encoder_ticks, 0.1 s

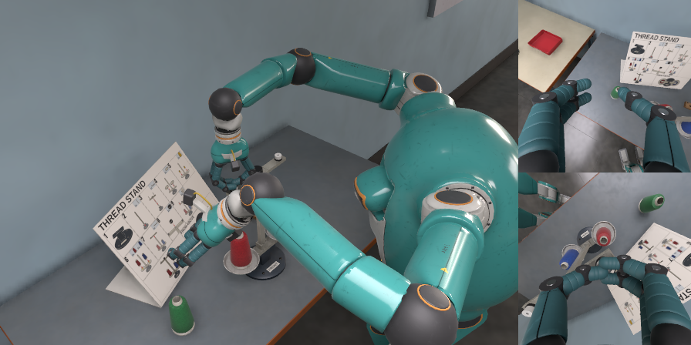R joints 114 30 -76 71 104 -94 43, 498 26 353, 1 1 -100, 92 39 1, 0, tips 0 -4 127, 12 1 129, -12 1 129. L joints 98 95 -68 117 -98 59 -48, 541 299 432, 70 -14 -70, -19 -98 0, 38, tips 0 28 146, 12 -27 146, -12 -27 146. Torso joints 471. Base. Camera 285 905 1088, 13 -78 -61, -99 -13 -5
3347,2390,1184,2861,3234,976,2540,0,0,-4,127,12,1,129,-12,1,129,3159,3130,1275,3379,937,2715,1497,38,0,28,146,12,-27,146,-12,-27,146,471,0,0,2048

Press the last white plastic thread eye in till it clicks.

3342,2384,1182,2855,3230,981,2537,0,0,3,122,12,-5,125,-12,-5,125,3159,3130,1275,3379,937,2715,1497,38,0,28,146,12,-28,146,-12,-27,146,471,0,0,2048
